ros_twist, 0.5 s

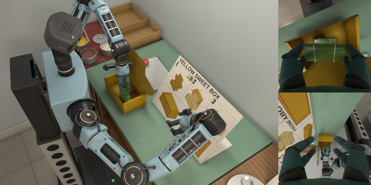R 421 -312 213, -18 62 -76, -96 -28 0, 50, tips 19 -33 131, 19 33 131, -19 33 131, -19 -33 131. L 306 65 120, 0 0 -100, 16 99 0, 108, tips 19 62 132, 19 -62 132, -19 -62 132, -19 62 132. Base. Camera 79 -800 1065, 22 61 -76, 94 -34 0

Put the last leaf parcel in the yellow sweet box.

right_twist: {linear: {x: 0.000, y: 0.000, z: 0.000}, angular: {x: 0.00, y: 0.00, z: 0.00}}
right_gripper: {position: 0.050}
right_thumb: {thumb_x: 0.000, thumb_y: 0.000, thumb_z: 0.000}
right_index: {index_x: 0.000, index_y: 0.000, index_z: 0.000}
right_middle: {middle_x: 0.000, middle_y: 0.000, middle_z: 0.000}
right_ring: {ring_x: 0.000, ring_y: 0.000, ring_z: 0.000}
left_twist: {linear: {x: 0.004, y: 0.001, z: -0.131}, angular: {x: 0.00, y: -0.01, z: -0.02}}
left_gripper: {position: 0.093}
left_thumb: {thumb_x: 0.000, thumb_y: 0.000, thumb_z: 0.000}
left_index: {index_x: 0.000, index_y: 0.000, index_z: 0.000}
left_middle: {middle_x: 0.000, middle_y: 0.000, middle_z: 0.000}
left_ring: {ring_x: 0.000, ring_y: 0.000, ring_z: 0.000}
cmd_vel: {linear: {x: 0.000, y: 0.000}, angular: {z: 0.000}}
